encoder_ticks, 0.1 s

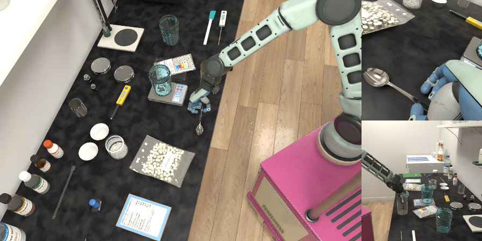R joints -9 28 39 114 24 25 -26, 631 378 773, -46 7 -89, 52 83 -21, 11, tips 14 23 90, 14 56 91, 5 36 62, -8 33 56, -18 33 50. Camera 83 685 1815, 47 -18 -87, -50 -86 -9
1949,2366,2493,3347,2316,2327,1754,11,14,23,90,14,56,91,5,36,62,-8,33,56,-18,33,50

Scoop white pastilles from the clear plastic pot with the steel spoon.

1949,2369,2492,3348,2315,2323,1753,10,14,23,91,14,56,91,5,36,62,-9,33,55,-18,33,50
